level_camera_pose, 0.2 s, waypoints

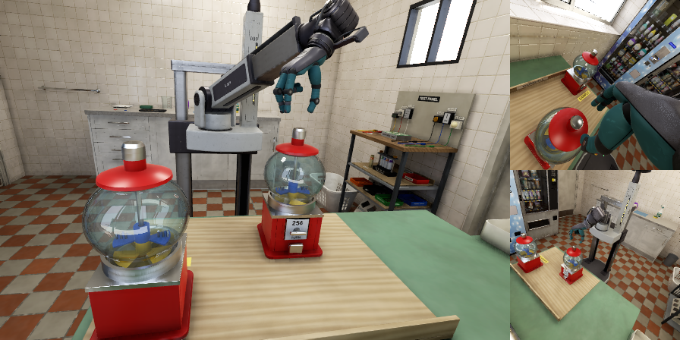R 105 39 594, 4 100 -4, -90 2 -43, 57, tips 14 13 122, 24 84 123, 7 85 123, -9 31 75, -17 31 66. Base. Camera 401, 2 32 95, 100 -6 0
R526510398504600496410502457057t500500500i500500500m500500500r500500500l500500500 B500500500

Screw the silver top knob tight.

R524508402509599492417503445061t501497500i500502500m500501500r500501502l500501503
